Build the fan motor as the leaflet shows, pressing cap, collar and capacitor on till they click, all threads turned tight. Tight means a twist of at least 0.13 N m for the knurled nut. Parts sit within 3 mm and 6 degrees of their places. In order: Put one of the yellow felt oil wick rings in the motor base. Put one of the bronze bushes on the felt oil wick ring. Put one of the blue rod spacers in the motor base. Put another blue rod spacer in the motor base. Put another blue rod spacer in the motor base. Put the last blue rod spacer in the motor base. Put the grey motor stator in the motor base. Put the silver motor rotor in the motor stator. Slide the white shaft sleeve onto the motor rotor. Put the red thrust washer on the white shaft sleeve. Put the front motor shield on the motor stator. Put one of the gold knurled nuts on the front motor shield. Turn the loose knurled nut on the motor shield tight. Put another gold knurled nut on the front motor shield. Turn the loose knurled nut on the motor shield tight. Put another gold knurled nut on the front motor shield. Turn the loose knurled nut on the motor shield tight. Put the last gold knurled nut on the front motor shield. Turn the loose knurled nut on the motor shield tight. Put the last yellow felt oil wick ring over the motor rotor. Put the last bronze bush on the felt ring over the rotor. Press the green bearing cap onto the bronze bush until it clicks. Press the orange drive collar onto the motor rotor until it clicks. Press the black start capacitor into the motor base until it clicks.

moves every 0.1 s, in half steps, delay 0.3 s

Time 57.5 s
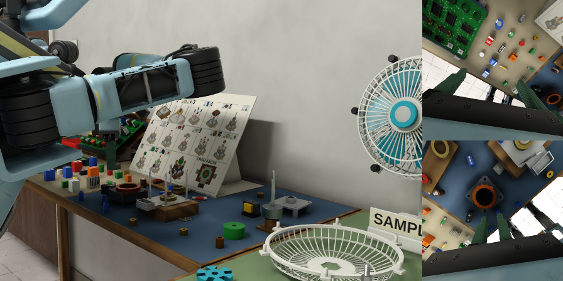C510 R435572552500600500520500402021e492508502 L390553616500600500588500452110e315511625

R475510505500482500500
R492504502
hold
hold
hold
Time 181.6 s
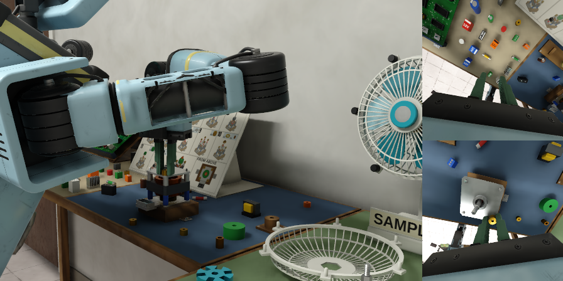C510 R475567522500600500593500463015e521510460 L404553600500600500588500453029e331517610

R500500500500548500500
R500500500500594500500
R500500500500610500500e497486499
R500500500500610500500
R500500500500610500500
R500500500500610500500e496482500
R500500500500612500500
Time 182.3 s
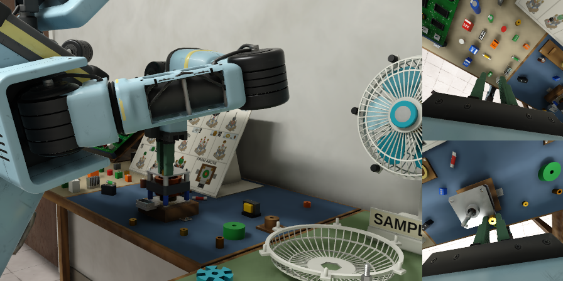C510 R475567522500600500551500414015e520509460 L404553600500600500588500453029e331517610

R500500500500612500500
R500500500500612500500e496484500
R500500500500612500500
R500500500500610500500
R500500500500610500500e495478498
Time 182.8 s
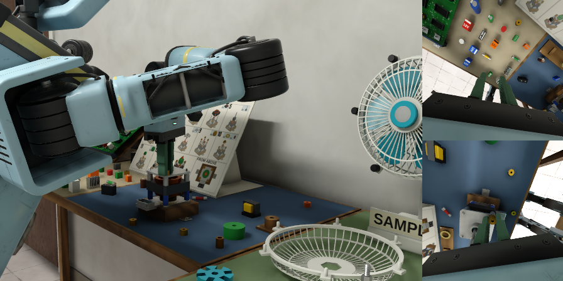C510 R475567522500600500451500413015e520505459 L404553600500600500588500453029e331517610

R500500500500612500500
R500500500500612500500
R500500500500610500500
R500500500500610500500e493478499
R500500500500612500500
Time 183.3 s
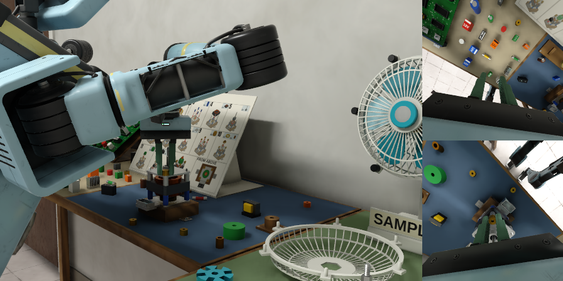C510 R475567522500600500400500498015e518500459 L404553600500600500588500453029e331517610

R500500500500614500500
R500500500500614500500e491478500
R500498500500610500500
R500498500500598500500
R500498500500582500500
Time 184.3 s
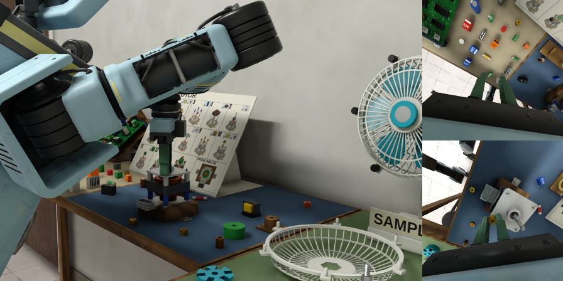C510 R475567522500600500513500599015e515492459 L404553600500600500588500453029e331517610

R500500500500566500500
R500500500500578500500
R500500500500574500500
R500500500500548500500
hold
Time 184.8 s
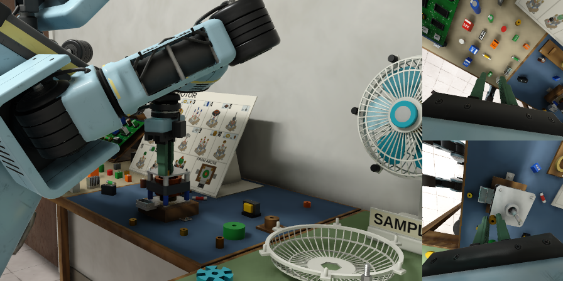C510 R475567522500600500543500590016e514489459 L404553600500600500588500453029e331517610

hold
hold
R500498500500500500510
R500498500500500500507
hold
hold
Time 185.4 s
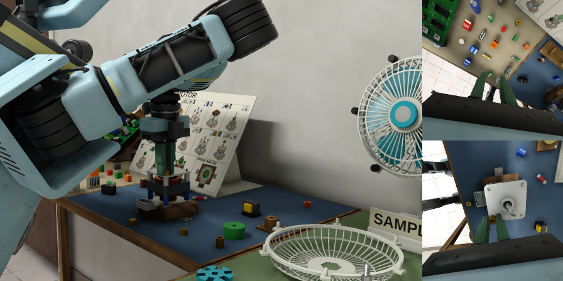C510 R475567522500600500567500574015e513487459 L404553600500600500588500453029e331517610

hold
hold
R500470500
R500438500
R498420501
R497422499500494500500e485466481
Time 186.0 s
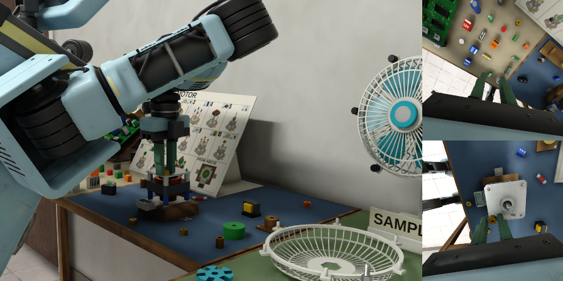C510 R475567522500600500567500574022e513487459 L404553600500600500588500453029e331517610

R496450497500472500500
R493482495500448500505
R492502493498424501500e520540507
R489510492499406498500e525550511
R489516492500400500500e519542510
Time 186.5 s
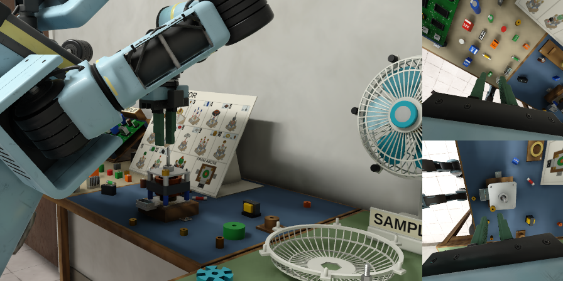C510 R474549522500600501560499580022e510481455 L404553600500600500588500453029e331517610

R487516493500400500500
R486518492500398500500
R486520492500398500500
R487520493500398500500e508526510
R486518492500398500500e507522508
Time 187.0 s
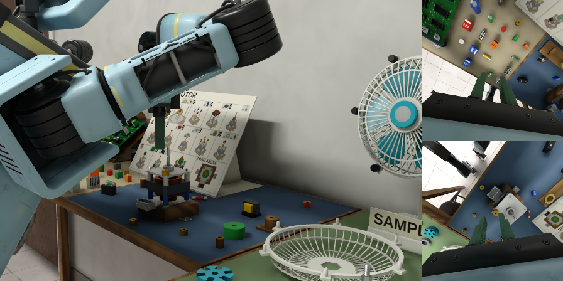C510 R471552520500600500481500598027e515491457 L404553600500600500588500453029e331517610

R486518492500400500500e507524508
R486520492500400500500
R487520493500398500500
R489520492499398498500
R489522492500400500500e504522507
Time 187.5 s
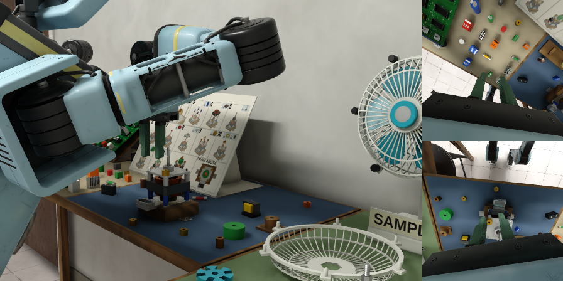C510 R468557518500600500409500541027e518498459 L404553600500600500588500453029e331517610

R486522492500400500500
R486522492500398500500
R486524492500398500500
R489526492500398500500e502526508
R487528493500400500500e502524508
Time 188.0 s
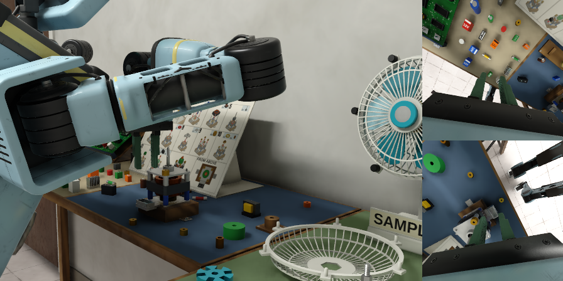C510 R464562516500600500414500449027e519506461 L404553600500600500588500453029e331517610

R486530492500400500500e499526510
R486532492499398498500e501530511
R487536493499398498500e501530511
R487540493498404501500e500532509
R490534494498424501500e499522507
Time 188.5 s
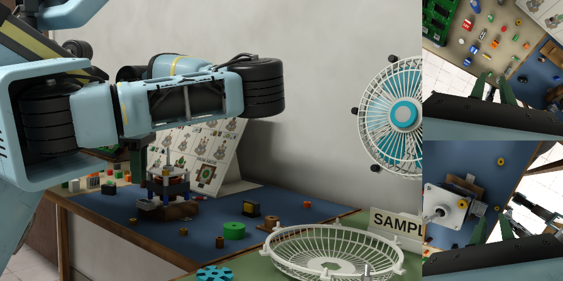C510 R460570513500600500491500400027e520514464 L404553600500600500588500453029e331517610

R494524494500446500500
R496512497500472500500
R500504500500492500500
hold
R500500500500500500500
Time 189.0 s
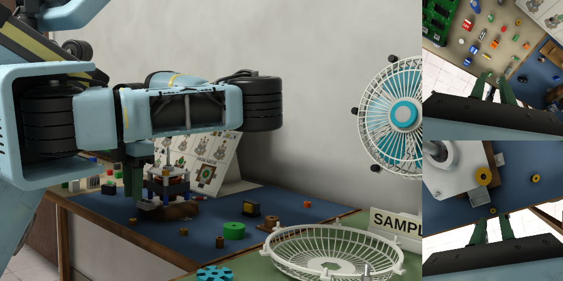C510 R458579512500600500564500423027e520520466 L404553600500600500588500453029e331518610

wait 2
R499518498
R501538497
R502550499
R500550500
R500542500
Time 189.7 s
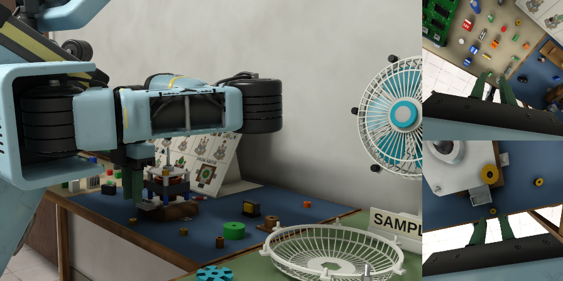C510 R457581511500600500567500426027e520522466 L404553600500600500588500453029e331518610

R500530500
R500516500
hold
hold
R500498500500500500473
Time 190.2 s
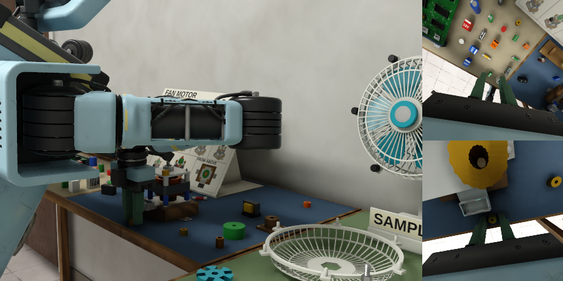C510 R457592511500600500567500426027e520529466 L404553600500600500588500453029e331518610

hold
hold
hold
hold
hold
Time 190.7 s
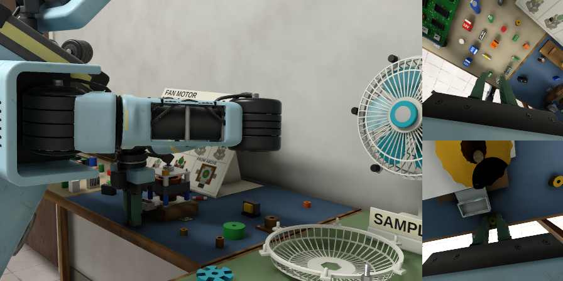C510 R457593511500600500567500426016e520530466 L404553600500600500588500453029e331518610

R500474500
R501444502e500460500
R504418507500494500500e501442497
R508406514500486500500
R516404528500474500500
R523408542500462500500
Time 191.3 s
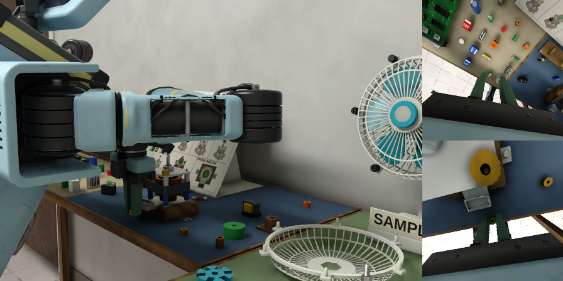C510 R458585511500600500567500426015e520526466 L404553600500600500588500453029e331517610

R527412549498456501500
R527416549499454498500
R525424545499456498500
R527438545500456500500e486470517
R535464559500446500500
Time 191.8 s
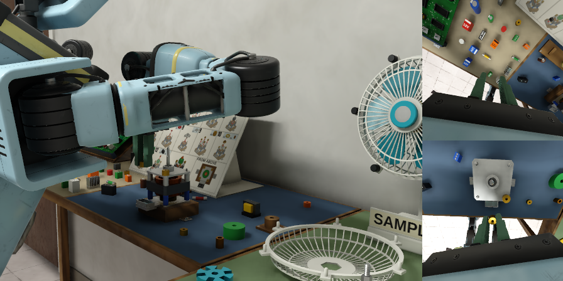C510 R463559521499600500587500450015e519512467 L404553600500600500588500453029e330517610

R540488572502434499500
R536508565500440500500
R528520551500454500500
R520544532502470499500
R513564520502480499500
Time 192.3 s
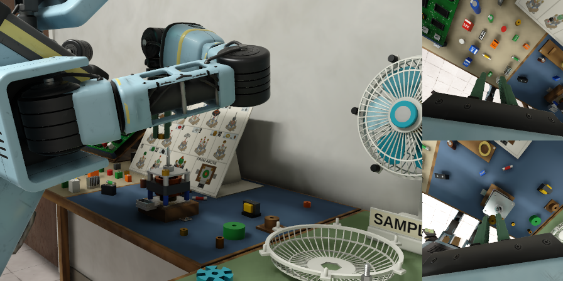C510 R472548537499600500600501499015e515508474 L404553600500600500588500453029e330517610

R506562510
R503546505502496499500
R500524500
R500508500
hold
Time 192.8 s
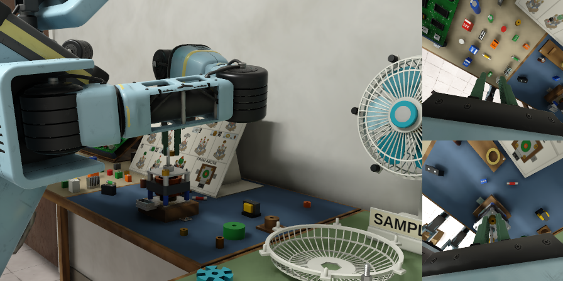C510 R476561544500600500598500520015e514516478 L404553600500600500588500453029e330517610

R500500500
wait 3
R499504498
R497510499
R497514499
R498514501500498500500
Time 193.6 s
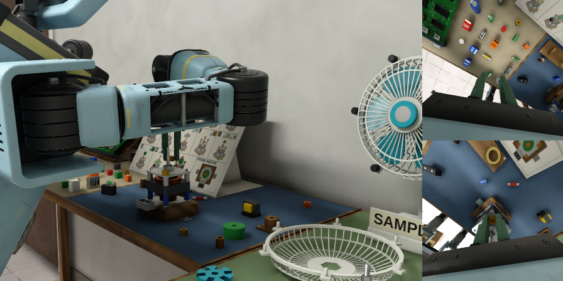C510 R476563544500600500598500520015e515518477 L404553600500600500588500453029e330517610

R500510500
hold
hold
R500500500498548501500e500494500
R500502500498598501500
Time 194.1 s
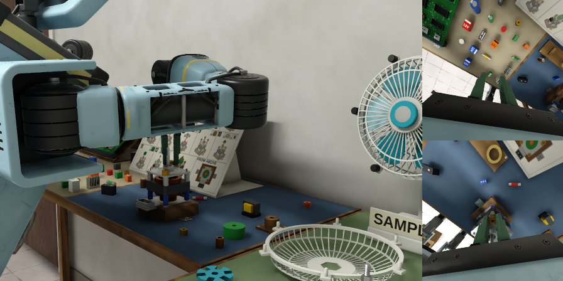C510 R476566544500600500598500521015e515520477 L404553600500600500588500453029e330517610

R500502500500616500500
R500502500500616500500e501492497
R500502500500616500500
R500502500500616500500
R500502500500618500500
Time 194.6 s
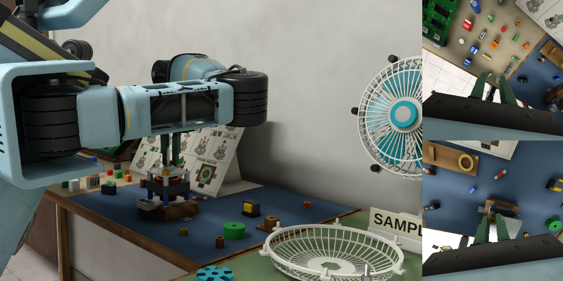C510 R476566544500600500589500455015e515519478 L404553600500600500588500453029e331517610

R500502500500618500500e502488495
R500502500500616500500
R500502500500616500500
R499502498500618500500
R499502498500618500500
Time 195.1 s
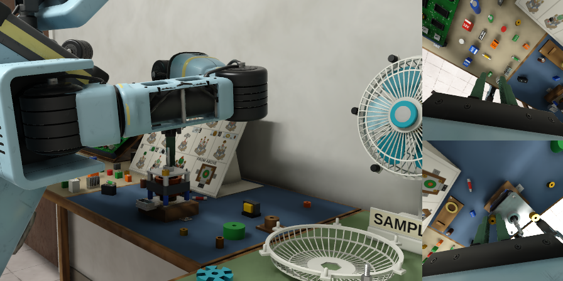C510 R476566544500600500501500400015e515516477 L404553600500600500588500453029e331517610

R499502498500616500500e502488495
R499502498500616500500
R499502498500616500500
R499502498500616500500
R499502498500618500500
